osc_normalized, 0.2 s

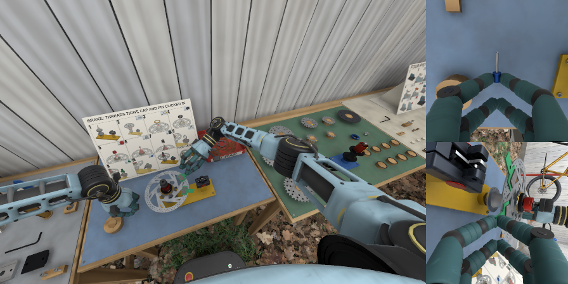R 464 26 870, -47 75 -46, -25 39 89, 0, tips 19 -6 130, 19 6 130, -19 5 131, -19 -5 131. L 372 251 814, 0 0 -100, 11 -99 0, 5, tips 19 10 132, 19 -11 131, -19 -5 130, -19 5 130. Base. Camera 130 -15 1403, 64 -14 -76, -21 -98 0

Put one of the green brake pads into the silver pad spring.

[-0.001, 0.002, 0.038, 0.000, 0.000, 0.000, 1.00, 0.000, 0.000, 0.000, 0.000, 0.003, 0.007, 0.000, 0.000, 0.000, 0.000, 0.010, -0.001, 0.000, 0.000, 0.000, 0.000, 0.000, 0.000, 1.00, 0.000, 0.000, 0.000, 0.000, 0.000, 0.000, 0.000, 0.000, 0.000, 0.000, 0.000, 0.000, 0.000, 0.000, 0.000]
